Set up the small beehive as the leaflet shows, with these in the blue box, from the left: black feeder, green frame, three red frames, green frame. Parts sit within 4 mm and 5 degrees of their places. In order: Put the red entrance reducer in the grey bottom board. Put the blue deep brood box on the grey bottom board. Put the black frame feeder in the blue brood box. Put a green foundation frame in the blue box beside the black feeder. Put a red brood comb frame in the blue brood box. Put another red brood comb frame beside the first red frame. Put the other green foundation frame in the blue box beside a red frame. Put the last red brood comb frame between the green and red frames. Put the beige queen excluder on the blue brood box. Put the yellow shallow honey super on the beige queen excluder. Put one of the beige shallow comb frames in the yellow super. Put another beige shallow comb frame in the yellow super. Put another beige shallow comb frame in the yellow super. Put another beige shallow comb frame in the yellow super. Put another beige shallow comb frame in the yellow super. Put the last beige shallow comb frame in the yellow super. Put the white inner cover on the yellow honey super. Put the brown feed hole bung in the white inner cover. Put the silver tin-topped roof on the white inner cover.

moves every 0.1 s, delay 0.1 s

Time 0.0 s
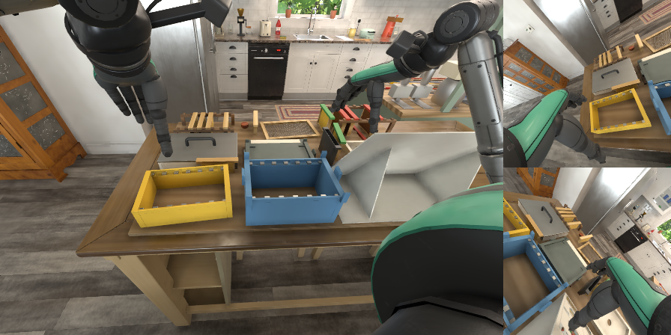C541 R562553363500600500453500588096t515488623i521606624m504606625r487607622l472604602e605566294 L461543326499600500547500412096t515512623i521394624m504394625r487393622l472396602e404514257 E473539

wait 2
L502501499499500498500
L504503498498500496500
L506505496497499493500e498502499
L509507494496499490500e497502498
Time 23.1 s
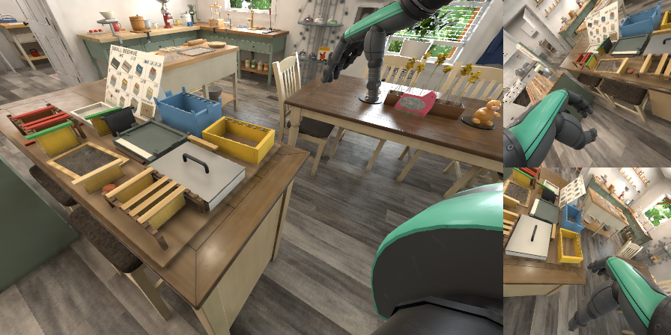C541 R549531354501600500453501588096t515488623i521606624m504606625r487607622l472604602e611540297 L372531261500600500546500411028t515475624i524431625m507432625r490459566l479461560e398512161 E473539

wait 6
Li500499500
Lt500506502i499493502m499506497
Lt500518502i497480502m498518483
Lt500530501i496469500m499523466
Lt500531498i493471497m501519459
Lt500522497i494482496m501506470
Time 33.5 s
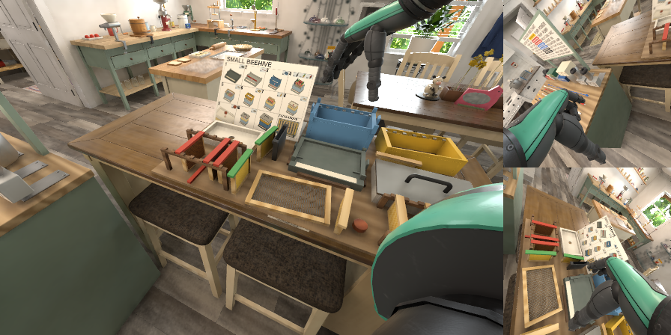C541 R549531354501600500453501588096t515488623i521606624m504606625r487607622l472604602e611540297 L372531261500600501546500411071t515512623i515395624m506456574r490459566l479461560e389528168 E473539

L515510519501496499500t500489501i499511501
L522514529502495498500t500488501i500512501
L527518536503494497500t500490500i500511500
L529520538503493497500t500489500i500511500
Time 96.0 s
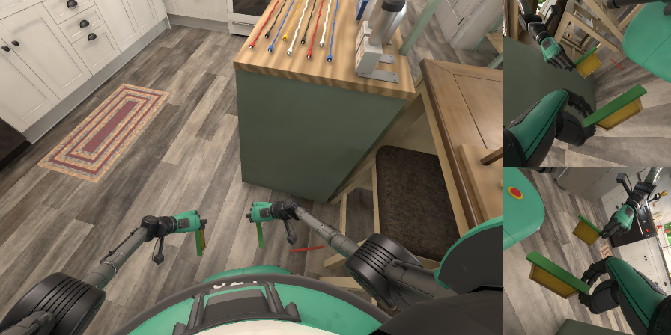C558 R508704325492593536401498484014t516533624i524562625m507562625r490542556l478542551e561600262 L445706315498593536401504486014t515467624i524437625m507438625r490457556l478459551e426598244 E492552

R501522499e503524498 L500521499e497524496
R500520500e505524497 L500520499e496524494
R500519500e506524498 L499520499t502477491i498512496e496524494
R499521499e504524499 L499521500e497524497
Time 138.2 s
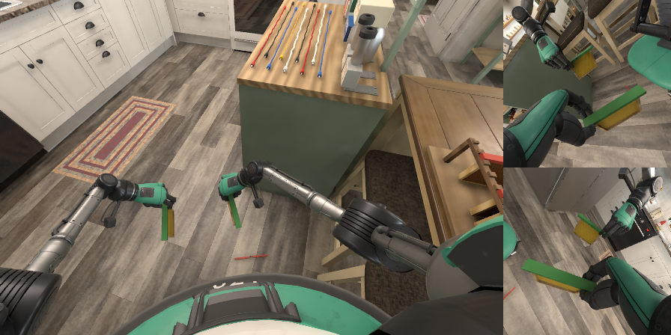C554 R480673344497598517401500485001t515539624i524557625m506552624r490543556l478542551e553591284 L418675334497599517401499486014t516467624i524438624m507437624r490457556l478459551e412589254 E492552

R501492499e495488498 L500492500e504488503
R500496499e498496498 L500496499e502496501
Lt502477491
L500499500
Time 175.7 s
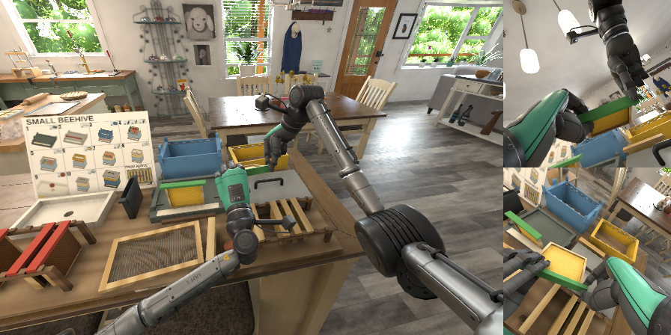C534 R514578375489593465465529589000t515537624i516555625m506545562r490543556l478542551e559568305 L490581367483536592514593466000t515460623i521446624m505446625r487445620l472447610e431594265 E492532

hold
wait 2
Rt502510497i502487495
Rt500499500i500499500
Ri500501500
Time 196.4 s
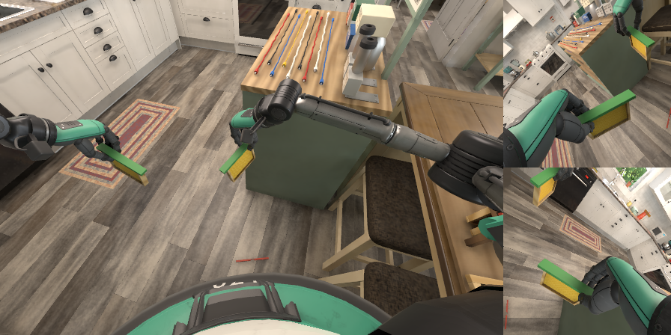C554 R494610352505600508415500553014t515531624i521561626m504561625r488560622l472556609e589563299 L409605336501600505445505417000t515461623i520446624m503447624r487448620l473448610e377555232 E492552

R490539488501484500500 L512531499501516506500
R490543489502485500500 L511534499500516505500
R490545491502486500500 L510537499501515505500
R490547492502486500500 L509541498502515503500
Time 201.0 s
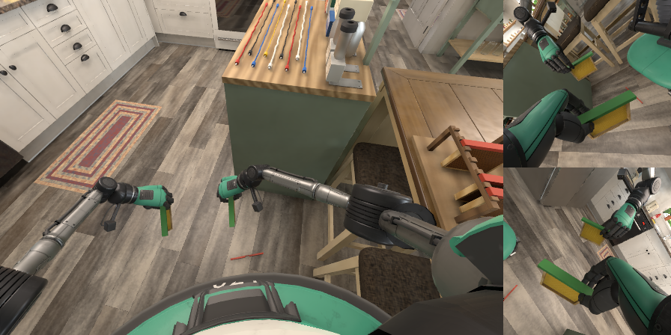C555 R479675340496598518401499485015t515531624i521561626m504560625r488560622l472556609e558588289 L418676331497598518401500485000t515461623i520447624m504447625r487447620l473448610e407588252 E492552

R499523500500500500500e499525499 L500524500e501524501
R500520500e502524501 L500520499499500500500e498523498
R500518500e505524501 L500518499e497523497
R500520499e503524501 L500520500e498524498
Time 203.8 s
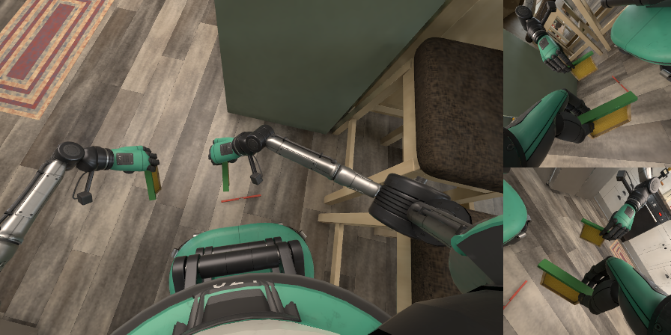C573 R485662308497599516401499486015t515531624i521561626m504560625r488560622l472556609e576589263 L423663299498599517401500487000t515461623i522447625m504447625r487448620l473448610e402582216 E492552

R499518500e505528503 L500518501e494522499
R500519500e505528504 L500518501e494523499
R500518501e506528504 L500518501e494523499
R500515501e506528504 L500516500e493521498
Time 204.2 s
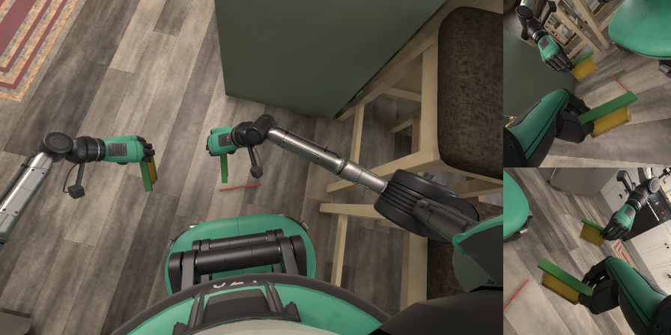C577 R486657302497599516401499487015t515531624i521561626m504560625r488560622l472556609e579588258 L424658294498599517401500487000t515461623i522447625m504447625r487448620l473448610e400578209 E492552

R499511501501499500500e506527503 L500512500e492519497
R500508501e504519502 L500508501501500500500t501479491i499512495e494513498
R500504501e502510502 L500504502e497507500
R499500501 L499500502e500502500
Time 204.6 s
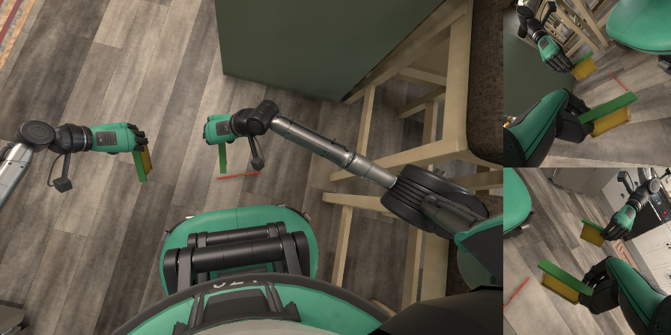C581 R487649298497598517401499486015t515531624i521561626m504560625r488560622l472556609e582584253 L425651289498598518401500487000t515461623i522447625m504447625r488448620l473448610e398572204 E492552

R500501499500500500500
L500501499
hold
hold
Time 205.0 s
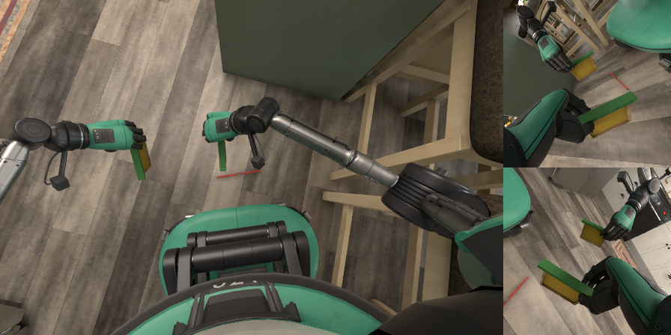C581 R486649298497598518401499486015t515531624i521561626m504560625r488560622l472556609e582584253 L424650289498598518401500487000t515461623i523447625m504447625r488448620l473448610e398572204 E492552

R504511500 L506510499
R508521502501499500500 L511519499500500499500
R512529502 L515526499
R513533503501498500500t499520493i500486495r499499500 L517530499500501499500
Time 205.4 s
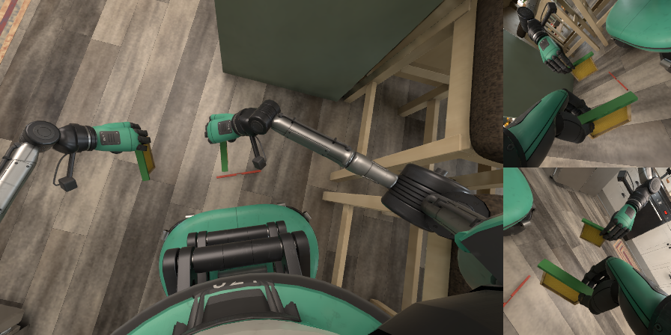C581 R489655299496598518401499485015t515531624i521561626m504560625r488560622l472556609e582584253 L427656289499598518401501487000t515461623i523447625m504447625r488448620l473448610e401576205 E492552

R514535503 L518532499500501498500
R514534503501498500500 L518531499
R516534502501498500500r500497499 L518531499500500499500
R518532502501498501500 L518531498500500498500
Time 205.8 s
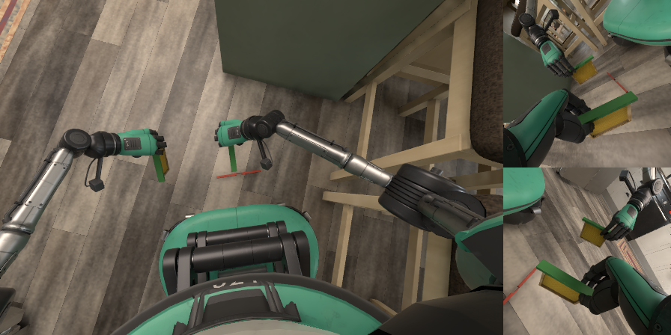C581 R494670300496598519402499483015t514531624i522560626m504561625r487561622l472556609e580585254 L435670289501598518401503488000t515461623i523447625m504447625r488448620l473448610e409582210 E492552

R520527500501498501500 L519530498501500498500
R520522498502499501500 L521529497
R522519496503500500500 L520524496502500499500
R524517495503500500500 L520521495502499500500
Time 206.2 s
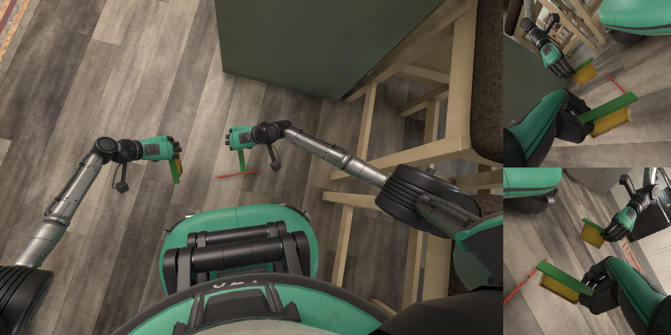C581 R503681300494598521402498481015t514531624i522560626m504561625r487561622l472556609e580585252 L444683289504598519401506489000t515461623i523447625m504447625r488448620l473448610e418587214 E492552

R525515495503500501500 L520518494503499501500
R525514495503499501500 L522517494504499501500t502479491i497512494m501507496
R525514494503499501500 L522516493504499501500
R524514494503500501500t501520493 L522516493503499500500
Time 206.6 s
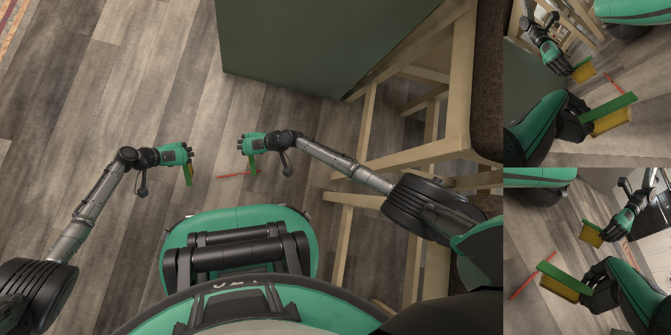C581 R513688299492596526402497480015t514531624i522560626m504561625r487561622l472556609e583586248 L453691287503597523401506487000t515461623i521447624m504447625r488448620l473448610e425589214 E492552

R525515495503500501500 L522516493503498500500
R525515495502500501500 L522516493503498501500
R524514494502500501500 L522516493503499501500
R523513494503499501500 L522515493503499500500
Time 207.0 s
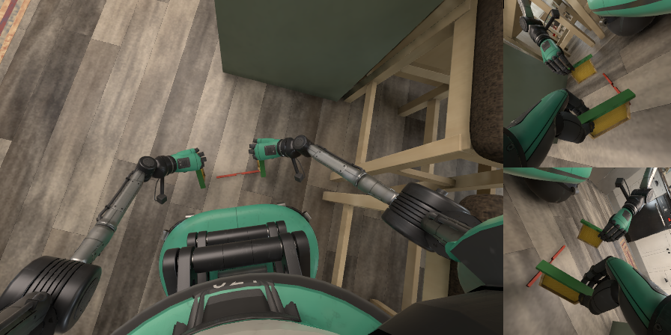C581 R524694297490595529402496480015t514531624i522560626m504560625r487561622l472556609e583587243 L463698284501596528401505486000t515461623i520446624m505447625r488448620l473448610e432591214 E492552

R520511496 L518512495503499500500
R514508498502500500500 L513508496
R507504498 L507504498
hold
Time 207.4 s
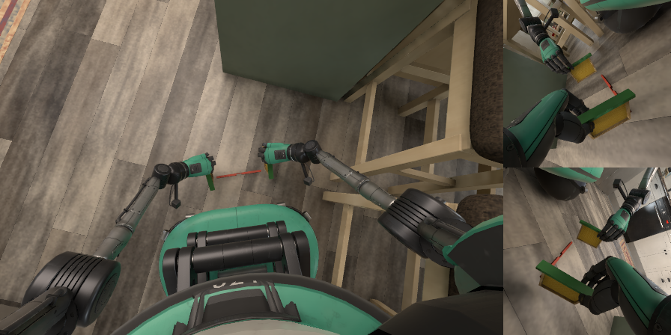C581 R531699295489594533402495479015t514531624i522560626m504560625r487561622l472556609e582588241 L470702282501595531401506485000t515461623i520446624m505447625r488448620l473448610e438592215 E492552

hold
R500500500
hold
hold
R497504500500501501500t502521493i498486495r501496499 L498505500501500500500
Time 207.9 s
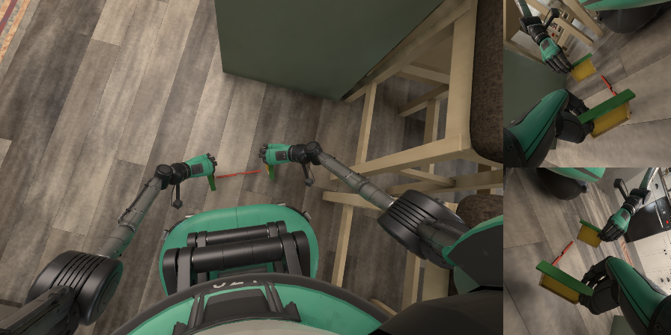C581 R531699295489594533402496479015t514531624i522560626m504560625r487561622l472556609e582588241 L470703282501595531401506485000t515461623i520446624m505447625r488448620l473448610e438592215 E492552

R494508500 L498509501501500499500
R494509500500501501500 L499510502
R495508500500502501500 L499508502500500499500
R497507500 L501507500
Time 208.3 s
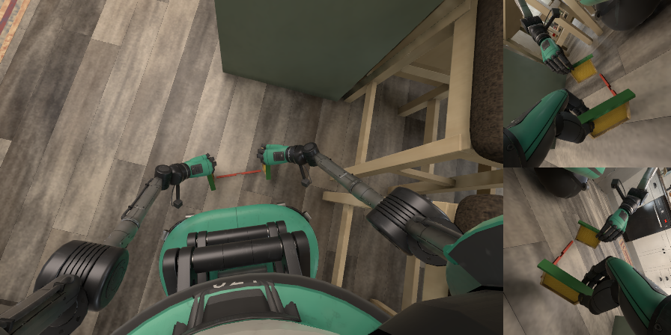C581 R529702295488594533402494481015t515530624i521560626m504560625r487559622l472556609e575589243 L469707283502595532401507485000t515461623i520446624m505447625r488448620l473448610e440592222 E492552

R498506500 L501506500
R499506499 L501506500
R499505499 L501505501
hold
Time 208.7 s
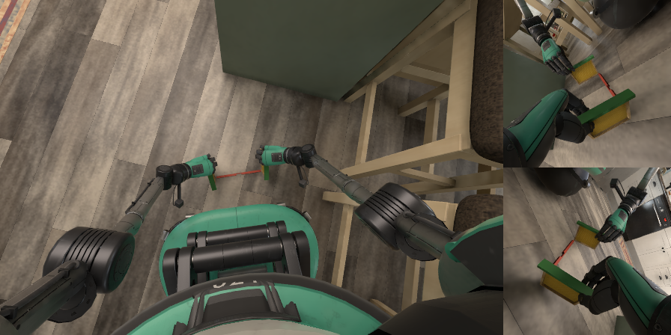C581 R528705295488594533402493482014t515530624i521560626m504560625r487559622l472556609e571590245 L469709283502595532401507485000t515461623i520446624m505447625r488448620l473448610e443592227 E492552

L501500500
R500500500 Lt501480492i500514494m500508495r501503498
hold
hold
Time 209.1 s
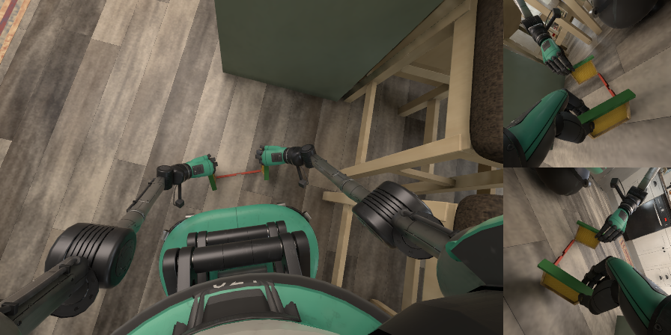C581 R528705295488594533402493482014t515530624i521560626m504560625r487559622l472556609e571590245 L469709283502595532401507485000t516461623i522447624m505448624r488449620l473448610e443592228 E492552

Li498513495m500508496r500501499
hold
R501499499 L502499499
R501499498 L503499499
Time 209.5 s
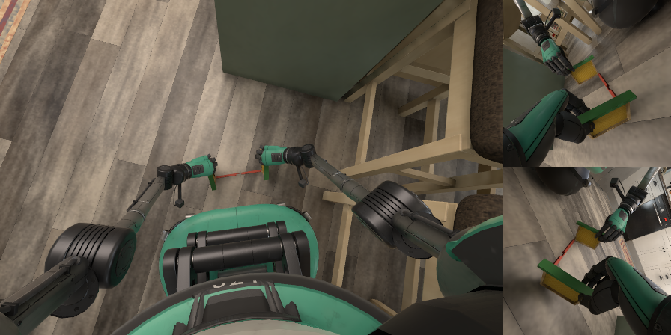C581 R528705295488594533402493482014t515530624i521560626m504560625r487559622l472556609e571590245 L470709283502595532401507485000t515461623i521446625m504447624r488449619l473448610e443592227 E492552

R499500498 L503499500
R498500499 L503499501
R497499500 L504500500
R497499500t500521494m501495498 L504500500
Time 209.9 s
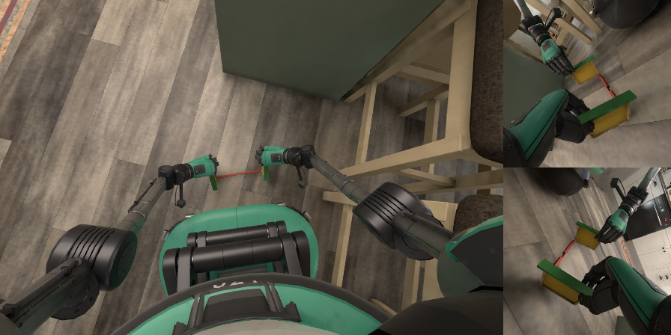C581 R528705294488594533402494482014t515530624i521560626m504560625r487559622l472556609e571590244 L471709283502595532401507485000t515461623i521446625m504447624r488449619l473448610e444592227 E492552

R496500499 L503500501
R496500499 L503499501
R497499500 L503499501
R497499500 L503500500i499513494r501500500
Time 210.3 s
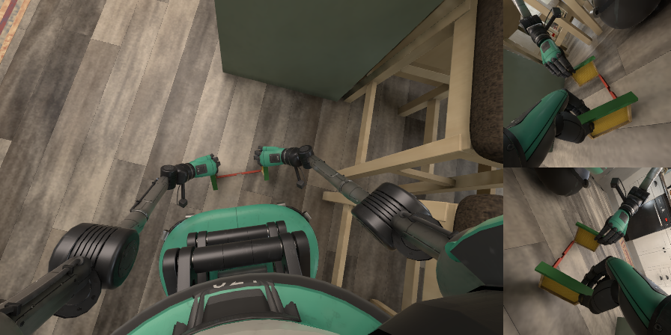C581 R526705294488594533402494482015t513530625i521559626m505560625r487561622l472556609e570590244 L472709283502595532401507485000t515461623i521447625m504447625r488449619l473448610e444592227 E492552

hold
L501499500
R499499500
Rt503522493i500488496r501495498
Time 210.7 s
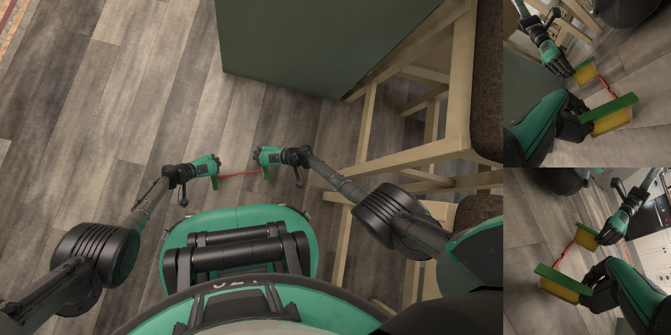C581 R526705294488594533402494482015t513530625i521559625m505560625r487561623l472556609e570590244 L473709284502595532401507485000t515461623i521447624m504447625r488448620l473448610e444592228 E492552

hold
hold
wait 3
R499500499500500500500 L501500500500499500500
R498499499500500499500t504522492 L502499500500498502500
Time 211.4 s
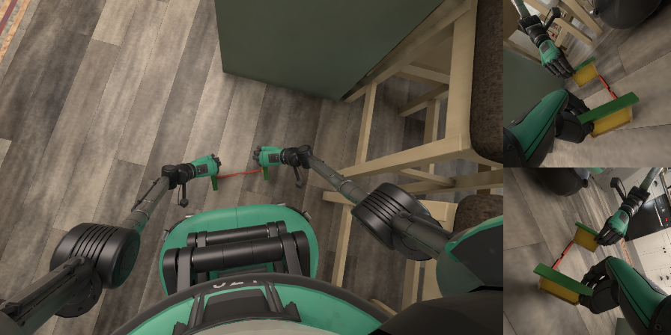C581 R526705294488594533402494482015t514530625i522559626m505560625r488561622l472556609e570590244 L473709284502595532401507485000t515461623i521447624m504447625r488448620l473448610e445592228 E492552

R497499500500501498500 L503499500
R497499500500501498500 L503498501500499502500t503479491r500499500
R498498499 L502498501
R500497500 L501497499
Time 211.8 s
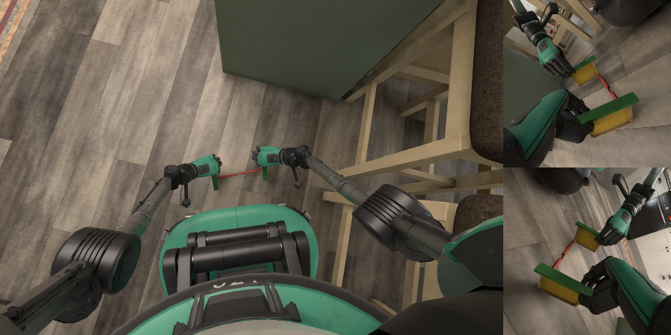C581 R525705294491594533402497482015t514530624i522559626m505560625r488561622l472556609e571590243 L474709284498595532401504483000t515461623i521447624m504447625r488448619l473448610e445592224 E492552

R500496500 L500496500
R499496499 L500496500
R500496499 L500495500
R500495500 L500495500
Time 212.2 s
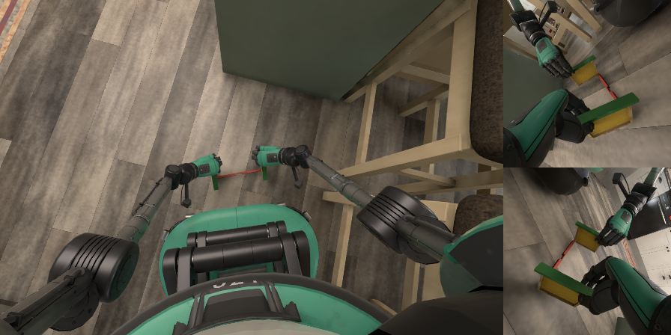C581 R525704294491594533402497482015t515530624i522559626m505560625r488561622l472556609e573590242 L474708284498595532401504483000t515461623i521447624m504447625r488448619l473448610e443592222 E492552

R500494500 L500495500
R499495500 L500495500
R500496500
L500498500
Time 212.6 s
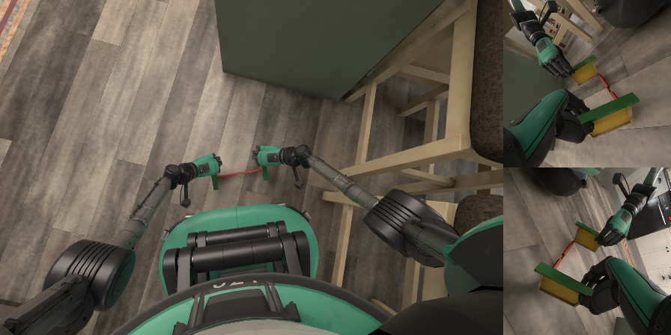C581 R525702294491594533402497482015t515530624i522559626m505560625r488561622l472556609e576589241 L474706284498595532402504483000t515461623i521447624m504447625r488448619l473448610e442593219 E492552

hold
R499499500
L501499500
Rt504522493i498487495
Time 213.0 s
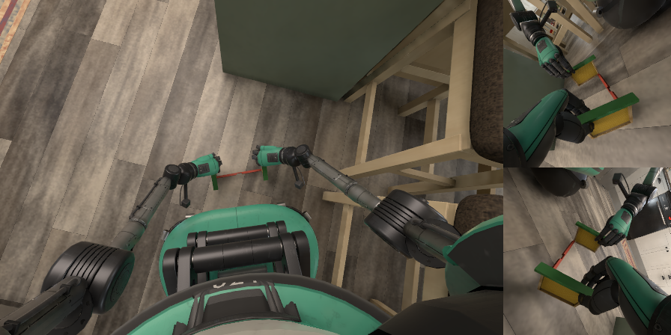C581 R525702294491594533402497482015t515530624i522559626m505560625r488561622l472556609e576589241 L474706284498595532401504483000t515461623i521447624m504447625r488448619l473448610e442593219 E492552

hold
Lm501509495r500498501
hold
hold
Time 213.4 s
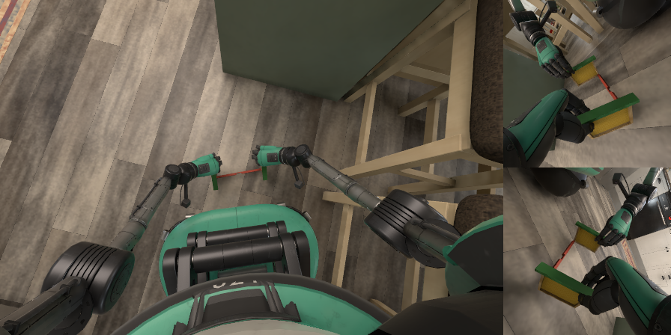C581 R525702294491594533402497482015t515530624i520559626m505560625r488560622l472556609e576589241 L474706284498595532401504483000t515461623i521447624m505447625r488447620l473448610e442593219 E492552

hold
Lt504479491m500510494
R498498500 L497498500
R493495501e506498502 L493494501
R487490501e508497503 L487490502
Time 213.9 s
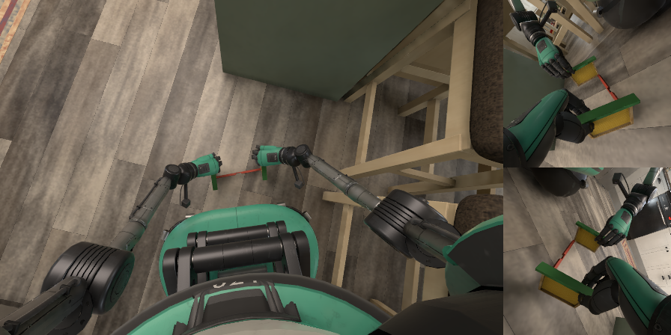C581 R524701294491594533402497482015t515530624i520559626m505560625r488560622l472556609e577589242 L473705284498595532401504483000t515461623i521447624m505447625r488446620l473448610e441593218 E492552

R482486503 L482487502
R478483503 L479484503
R477482502 L477482502
R476480502 L477481502
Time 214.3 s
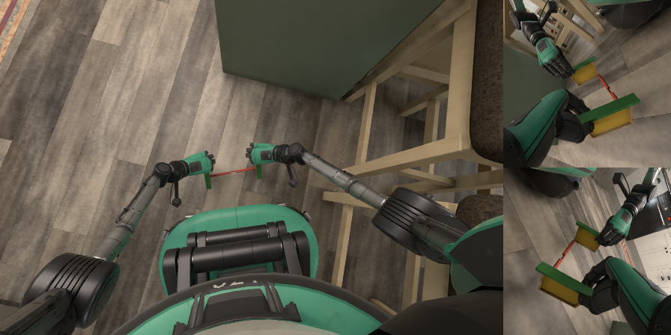C581 R516695295492594533402497482015t515530624i520559626m505560625r488560622l472556609e580588244 L465699285498595532401504483000t515461623i521447624m505447625r488446620l473448610e433591212 E492552

R477479503 L478480502e477494488
R478478502 L479479502
R480477500 L480478501
R480476500 L480477502500499500500
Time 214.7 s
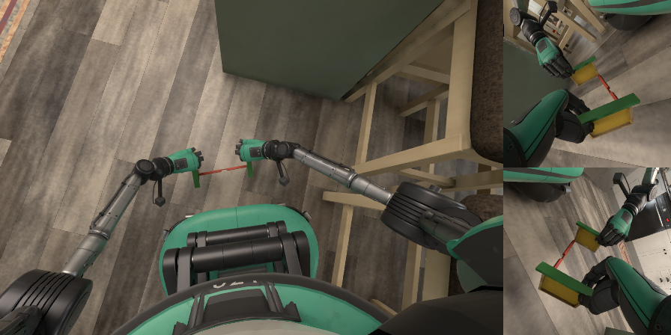C581 R507686296492594533402498482015t515530624i520560626m505560625r488560622l472556609e583586246 L456690285498595532401504483000t515461623i521447624m505447625r488446620l473448610e424588206 E492552

R480477500 L480477501
R480477501 L481477501t505478491
R480476501 L481477500
R480476500500500501500 L481477501
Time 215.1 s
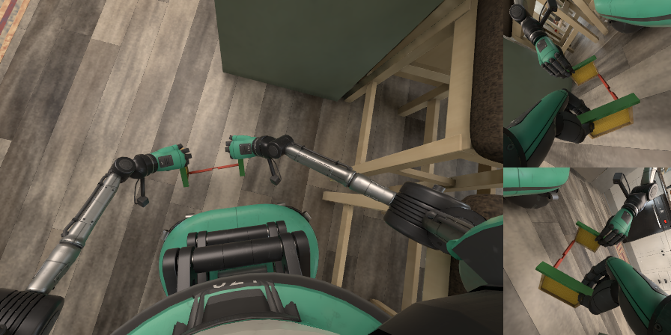C581 R499676296493594533402498482015t515530624i520560626m505560625r488560622l472556609e583586245 L447680285497595531402503482000t515461623i521447624m505447624r488446620l473448610e416584202 E492552

R480477500 L481477501
R481476500 L481477501
R482475500 L483476500
R485474500 L486474501
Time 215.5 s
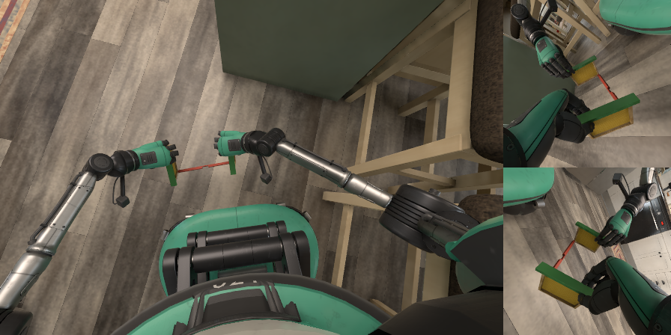C581 R491666296492594533402498482015t515530624i520560626m505560625r488560622l472556609e581587244 L439670285497595531402503482000t515461623i521447624m505447624r488446620l473448610e409580198 E492552

R489472500 L490473501
R493472500 L493472500
R496473500t502521493m499496498 L496473500
R498476500 L498477500
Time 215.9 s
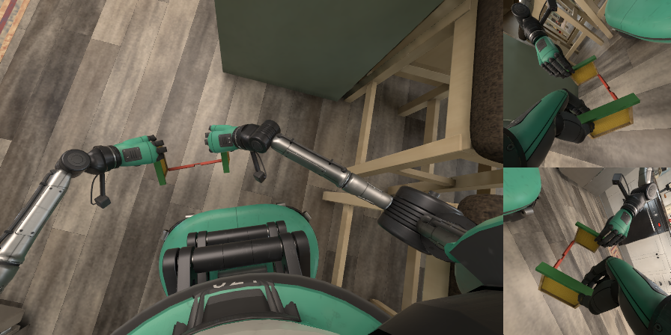C581 R486654296492594533402498482015t515530624i520560626m505560625r488560622l472556609e582587243 L435659285497595531402503482000t515461623i521447624m505447624r488446620l473448610e403574195 E492552

R498481500 L499481500
R499487500 L499486500
R499491500 L499491501
R499495500 L500495500
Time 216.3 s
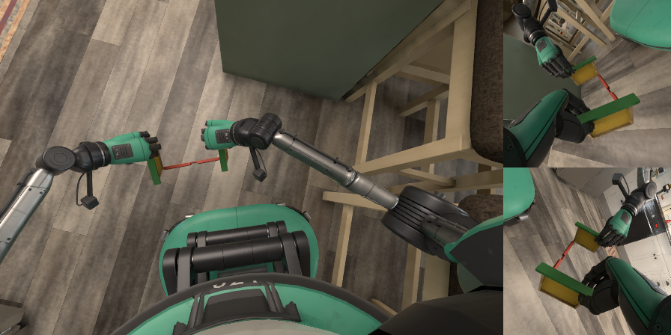C581 R486647296493594533402498482015t515530624i520560626m503560625r488560622l472556609e583587243 L434651285497595531402503482000t515461623i521447624m505447624r488446620l473448610e400572194 E492552

R499497500
hold
hold
hold
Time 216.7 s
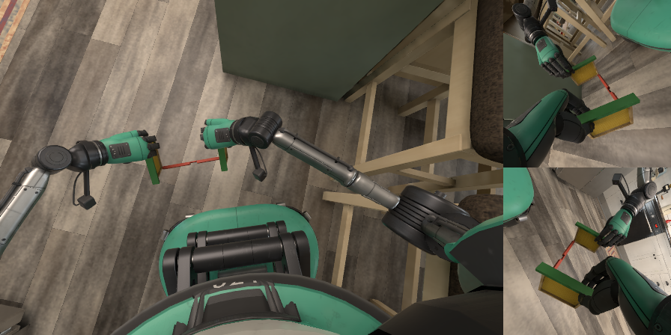C581 R486646296493594533402498482015t515530624i520560626m503560625r488560622l472556609e583587243 L434651285498595531402503482000t515461623i521447624m505447624r488446620l473448610e400571193 E492552

hold
hold
L501499500
hold
Lt506478491i499512495r500501500
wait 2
R500498500 L500498500
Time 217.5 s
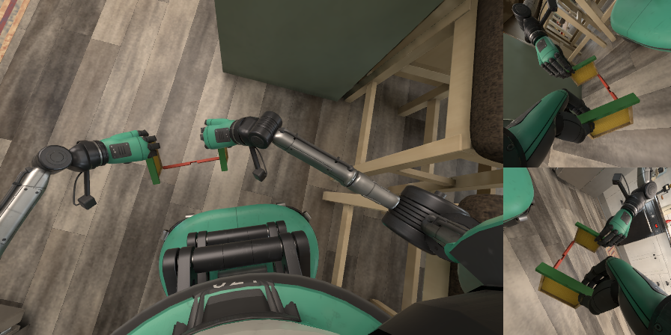C581 R486646296493594533402498482015t515530624i520560626m503560625r488560622l472556609e583587243 L434651285498595531402503482000t516461623i521447624m505447624r488447620l473448610e400572193 E492552

R500495500e501494501 L500495501e500496501
R500491501e501488502 L500491501e500491501
R500486501501500501500e500483502 L500487501501500500500e501487501
R500484500e500479501 L500484501e502484500
